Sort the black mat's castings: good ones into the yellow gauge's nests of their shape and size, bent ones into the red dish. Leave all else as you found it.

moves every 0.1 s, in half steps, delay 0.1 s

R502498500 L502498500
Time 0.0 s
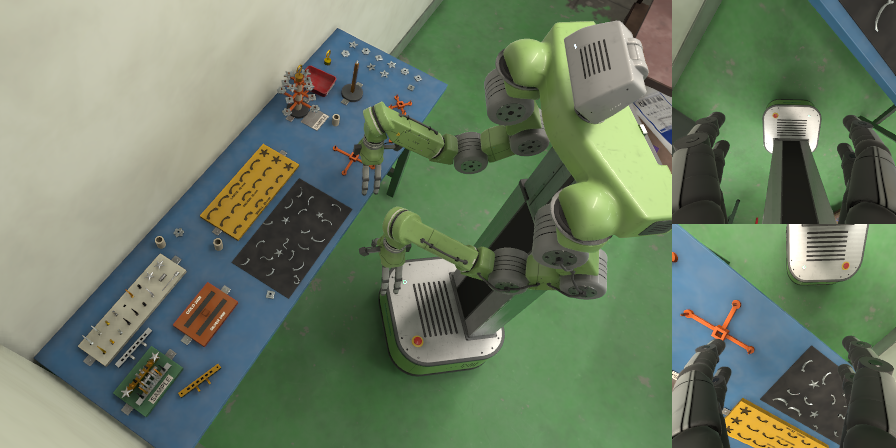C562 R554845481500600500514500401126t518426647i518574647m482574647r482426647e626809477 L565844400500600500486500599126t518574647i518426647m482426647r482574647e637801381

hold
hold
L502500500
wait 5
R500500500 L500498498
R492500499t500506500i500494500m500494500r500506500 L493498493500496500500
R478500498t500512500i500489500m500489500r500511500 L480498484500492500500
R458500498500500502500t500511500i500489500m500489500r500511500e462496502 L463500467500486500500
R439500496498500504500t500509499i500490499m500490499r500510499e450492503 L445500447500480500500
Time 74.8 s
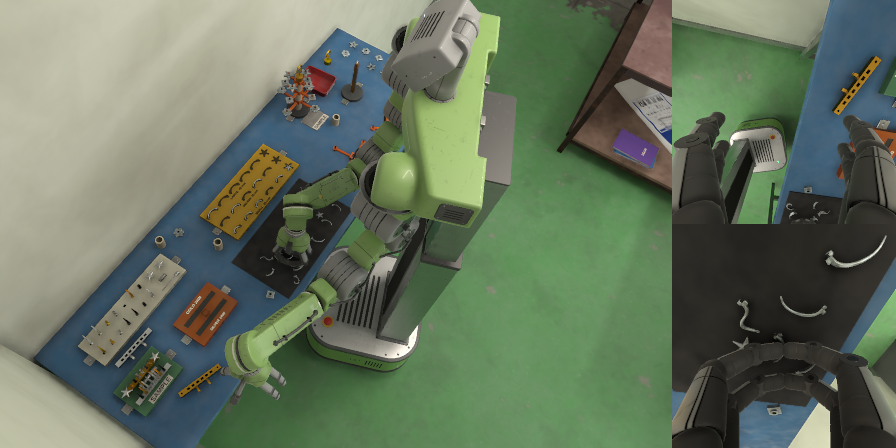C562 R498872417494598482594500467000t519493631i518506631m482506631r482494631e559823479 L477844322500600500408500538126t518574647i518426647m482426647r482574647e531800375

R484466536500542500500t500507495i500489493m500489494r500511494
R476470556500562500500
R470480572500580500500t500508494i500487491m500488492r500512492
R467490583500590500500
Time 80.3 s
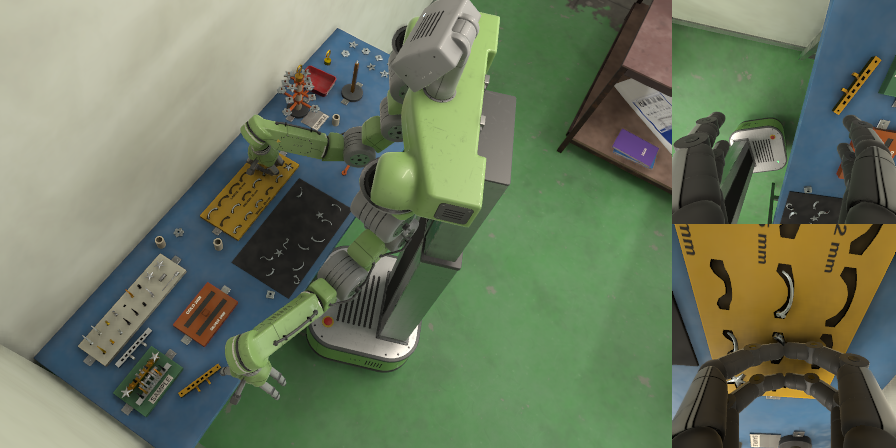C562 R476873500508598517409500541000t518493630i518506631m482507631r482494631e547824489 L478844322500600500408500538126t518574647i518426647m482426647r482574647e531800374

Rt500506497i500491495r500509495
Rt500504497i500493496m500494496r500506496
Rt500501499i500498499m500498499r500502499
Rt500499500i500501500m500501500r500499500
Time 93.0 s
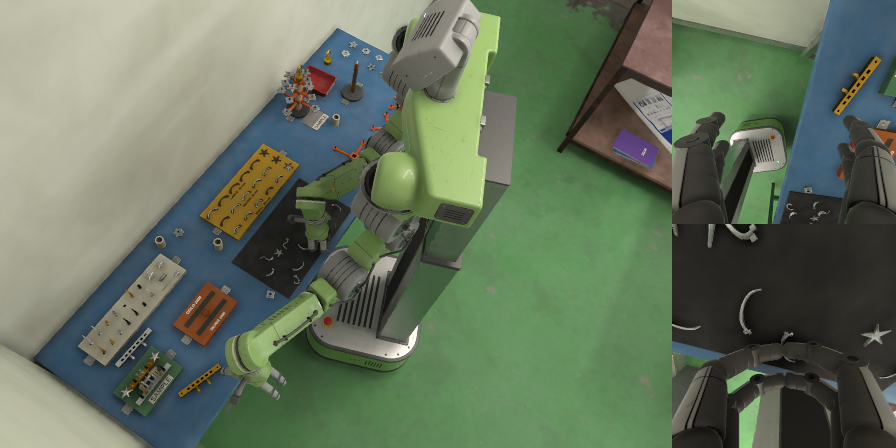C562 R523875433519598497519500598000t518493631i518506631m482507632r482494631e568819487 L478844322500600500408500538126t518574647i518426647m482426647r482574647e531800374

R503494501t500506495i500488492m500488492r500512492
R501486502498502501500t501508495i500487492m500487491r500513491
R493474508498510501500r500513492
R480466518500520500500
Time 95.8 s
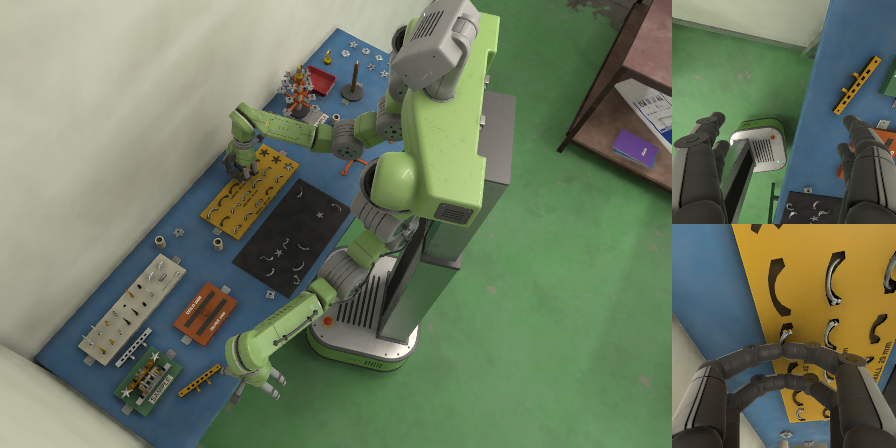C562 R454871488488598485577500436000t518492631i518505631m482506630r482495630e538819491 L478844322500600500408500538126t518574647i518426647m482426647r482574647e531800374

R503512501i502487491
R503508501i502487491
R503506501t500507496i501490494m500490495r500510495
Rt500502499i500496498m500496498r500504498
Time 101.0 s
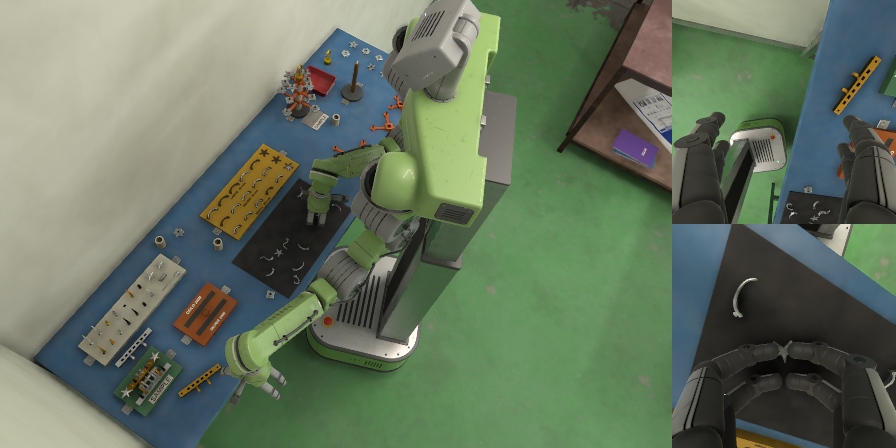C562 R516876458494600500496500400007t518488631i518511631m482508631r482491631e585825498 L478844322500600500408500538126t518574647i518426647m482426647r482574647e531800374

Rt500502498i500496497m500498498r500502498
Rt500504498i500493497m500496496r500504496
Ri500494498m500496497
Ri500494498r500504498
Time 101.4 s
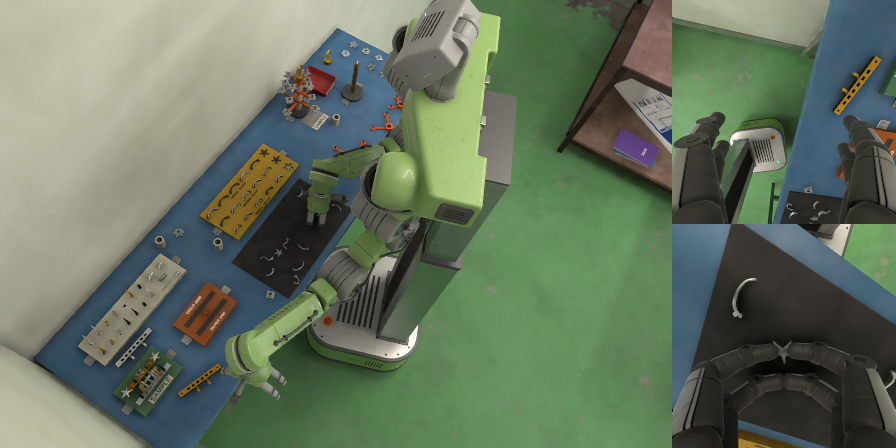C562 R516876458494600500496500400007t518488630i518511630m482506629r482493630e585825498 L478844322500600500408500538126t518574647i518426647m482426647r482574647e531800374

R501492502
R501484502
R494472510500504500500
R486464522500510500500
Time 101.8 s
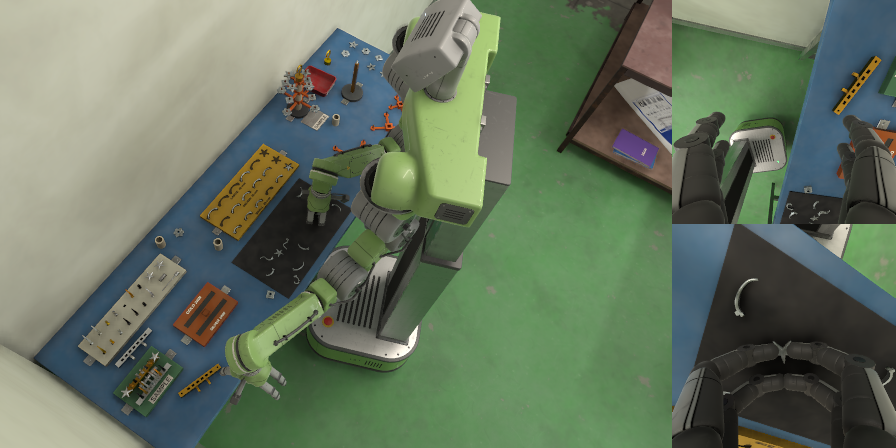C562 R516875458494600500496500400007t518488631i518511631m482506630r482493630e585825498 L478844322500600500408500538126t518574647i518426647m482426647r482574647e531800374

R473462544500520500500
R460468564500528500500
R448480581500536500500
R439490589500540500500
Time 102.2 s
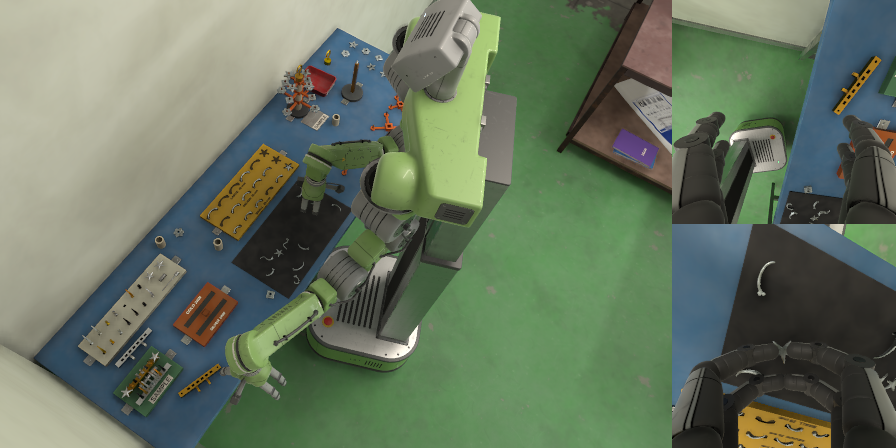C562 R511868466494600500484499401007t518488631i518511631m482506630r482493630e584824494 L478844322500600500408500538126t518574647i518426647m482426647r482574647e531800374

R437498595502542499500
R436500597503542501500
R438502597503544501500
R439504594503544501500
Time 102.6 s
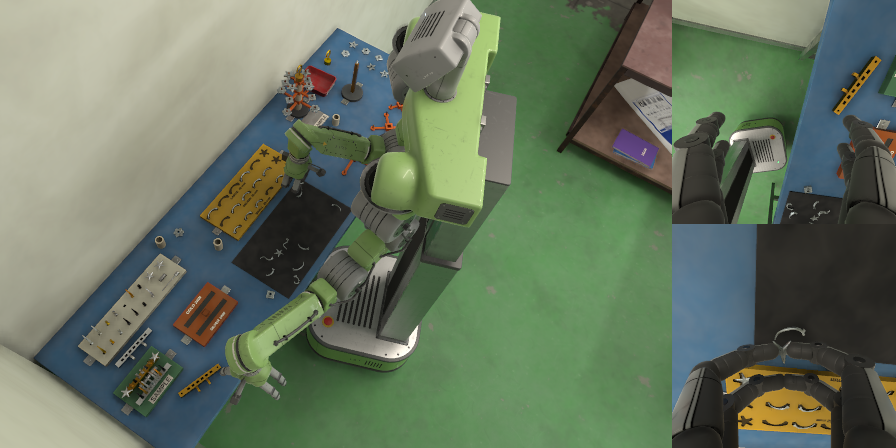C562 R496867487495600502453499412007t518488631i518511631m482506630r482493630e572825488 L478844322500600500408500538126t518574647i518426647m482426647r482574647e531800374

R441508590503540501500
R447510583501536502500
R457510567501530502500
R468512553503524501500
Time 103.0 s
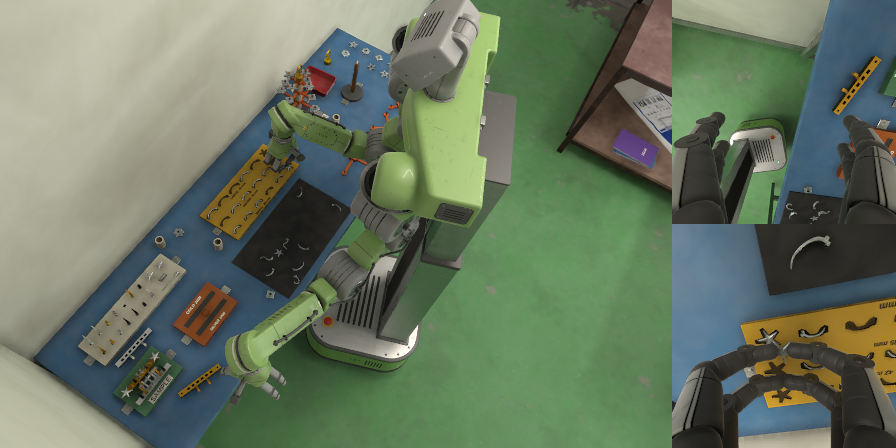C562 R485869504496600503431499428007t518488631i518511631m482506630r482493630e560825490 L477844322500600500408500538126t518574647i518426647m482426647r482574647e531800374

R479510535503516501500
R488506521501510502500
hold
hold
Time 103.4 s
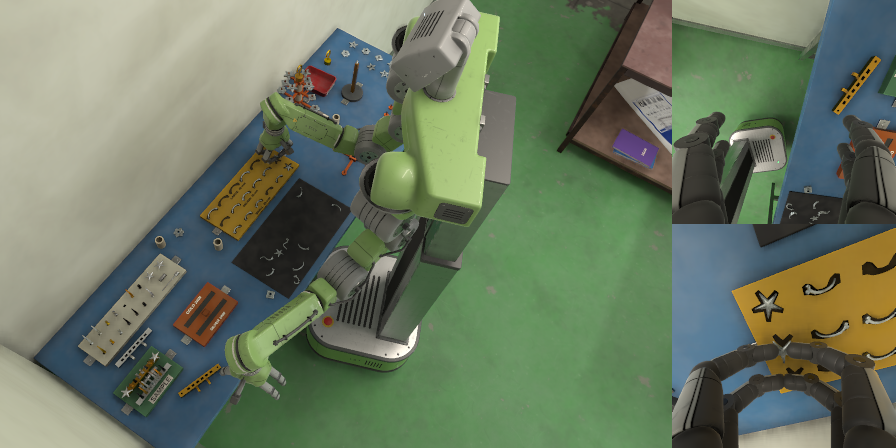C562 R480871511496600504423500436007t518488631i518511631m482506630r482493630e556825492 L477844322500600500408500538126t518574647i518426647m482426647r482574647e531800375

hold
R502504499500504500500
R502510499500506500500
R502514499
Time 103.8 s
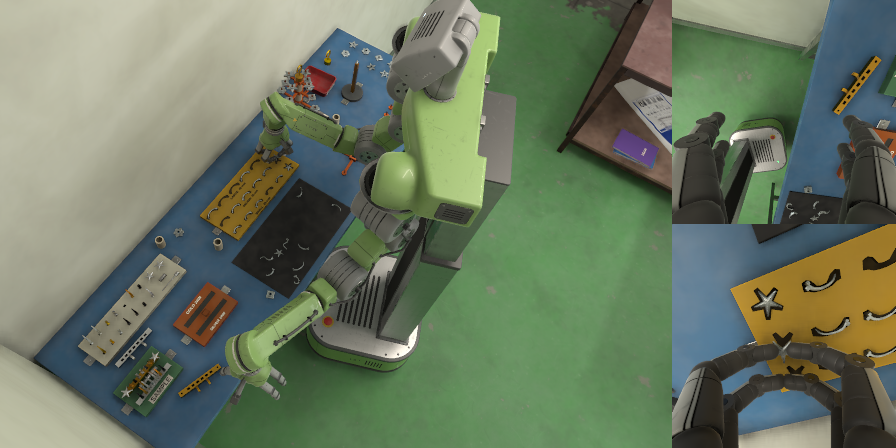C562 R481871511496600505423500436007t518488631i518511631m482506630r482493630e557825491 L478844322500600500408500538126t518574647i518426647m482426647r482574647e531800374

R502512499500502500500
R503510501
R503506501
hold
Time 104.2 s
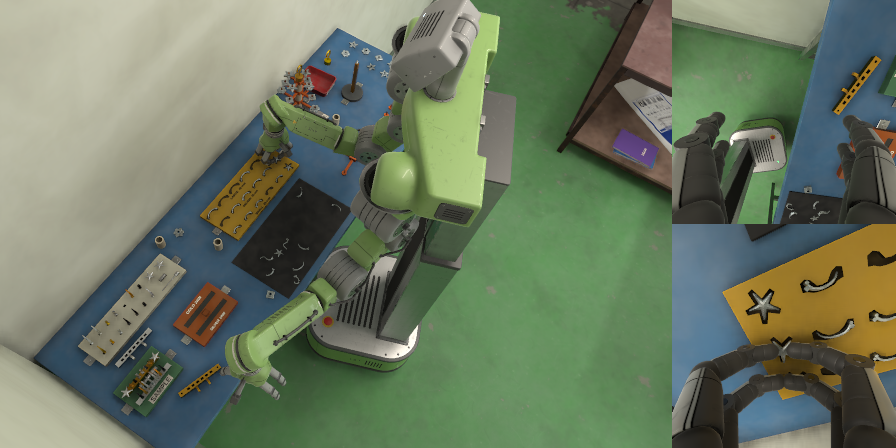C562 R481874511496600505421500438007t518488631i518511631m482506630r482493630e557825491 L477844322500600500408500538126t518574647i518426647m482426647r482574647e531800374

hold
Rt500503499i500495498r500503499
Rt500501499i500498499m500499499r500501499
R503500501t500499500i500501500m500501500r500499500
Rt500498500i500502500r500499500
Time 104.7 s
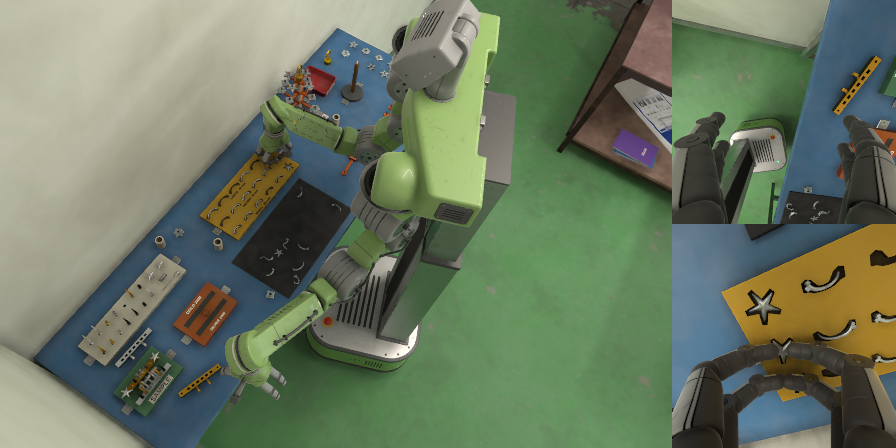C562 R481874511496600505421500438007t518487631i518511631m482506630r482493630e557826491 L478844322500600500408500538126t518574647i518426647m482426647r482574647e531800374

Rt500498500i500503500m500502500r500498500
Rt500497500i500503500m500503500r500497500
Rt500496500i500505500m500509500r500492500
Rt500498500m500508501
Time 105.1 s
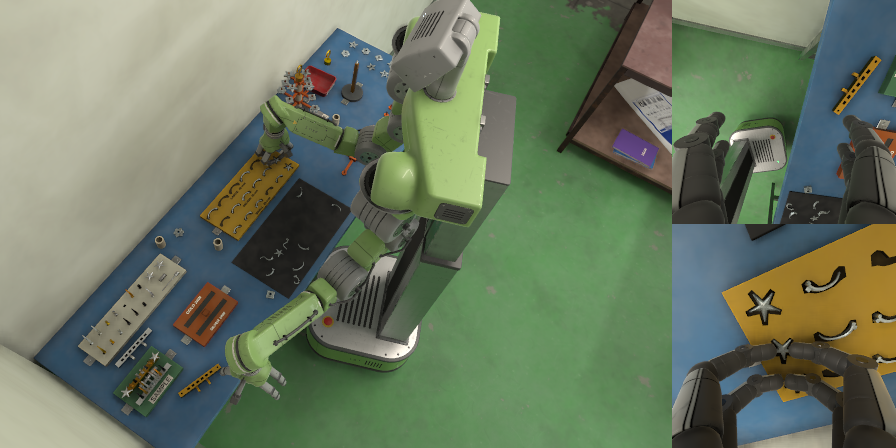C562 R481874511496600505421500438012t518485631i518513631m482508630r482491630e557826491 L478844322500600500408500538126t518574647i518426647m482426647r482574647e531800374

Rm500506501
Rr500497501
hold
Rm500501500
hold
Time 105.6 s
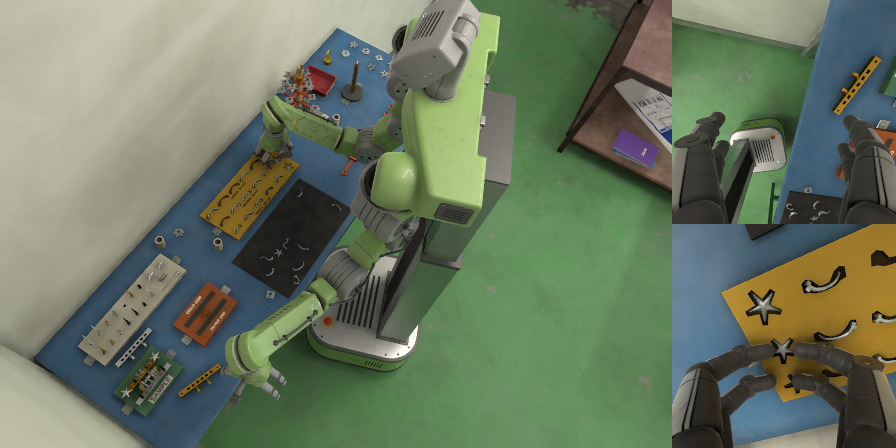C562 R481874511496600505421500438018t518483631i518517631m482517631r482483631e557826491 L478844322500600500408500538126t518574647i518426647m482426647r482574647e531800374

hold
R501494502t501502499i500497499m500498499r500502499
R502488499t501504498i500494497m500495497r500506497
R510480493500498500500t500501499i500498499m500499499r500502499
R523474484501494502500t500502499i500496498m500497499r500504498
R543474468504490503500t500499501i500502501m500501502r500498501
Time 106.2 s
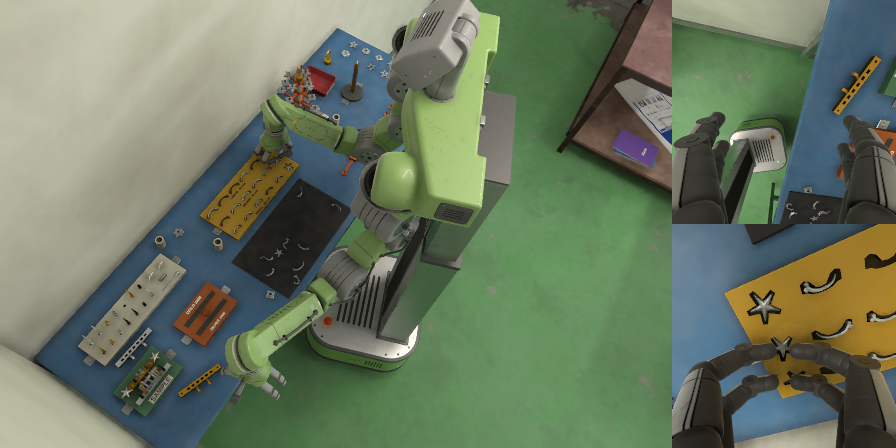C562 R482871510496600505422500437012t519485629i518513629m482514629r482487629e559825491 L477844322500600500408500538126t518574647i518426647m482426647r482574647e531800374

R560478453504486503500
R574486438504482503500
R584492431504478503500r500499501
R589498426504476505500
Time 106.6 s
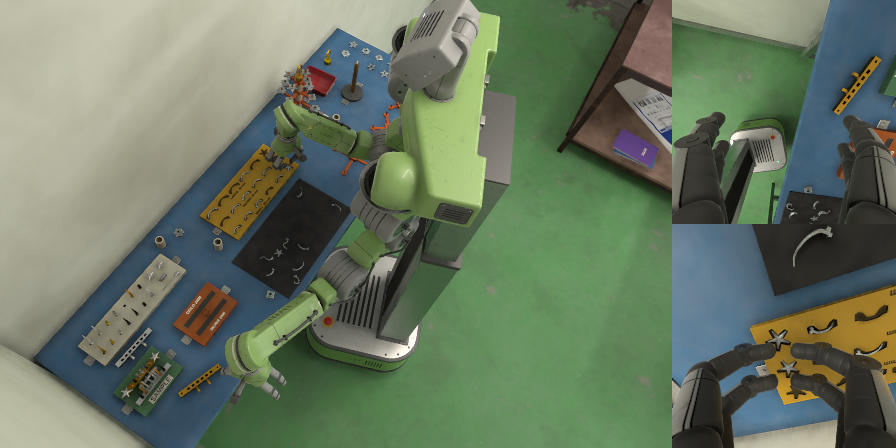C562 R492867501493600507428500431014t519485630i518515630m482514630r482485630e570825488 L478844322500600500408500538126t518574647i518426647m482426647r482574647e531800374

R589500426503478505500
R591502425502478504500
R587502427502478504500
R584506431502478504500
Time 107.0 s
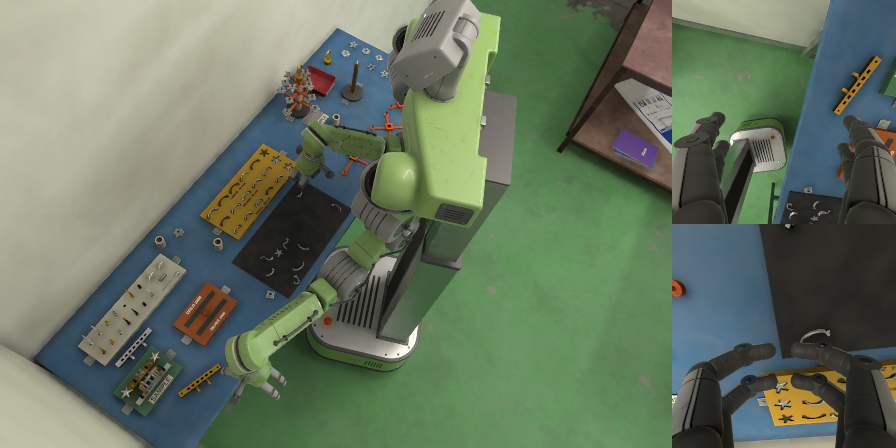C562 R512867484488599509442500419014t519485630i518515630m482514631r482485630e595822495 L478844322500600500408500538126t518574647i518426647m482426647r482574647e531800374

R578508436502480504500
R565508446502484504500
R549508459499488503500
R533508473498492501500
